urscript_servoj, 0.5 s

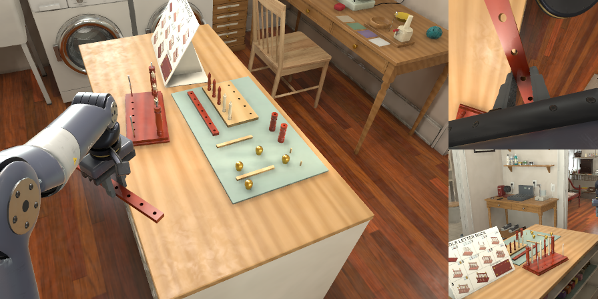R joints -22 33 76 -1 72 123, 506 177 235, 0 -1 -100, -98 20 0, 24. Torso joints 575. Base. Camera 120 -232 891, 66 25 -71, 40 -92 4
servoj([-0.3796, 0.5697, 1.3208, -0.0108, 1.2595, 2.1553])
rq_move(200)
set_torso([0.575])
set_base([0.000, 0.000, 0.0000])

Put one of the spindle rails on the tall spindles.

servoj([-0.3800, 0.5697, 1.3205, -0.0118, 1.2599, 2.1558])
rq_move(255)
set_base([0.022, 0.115, -0.3102])
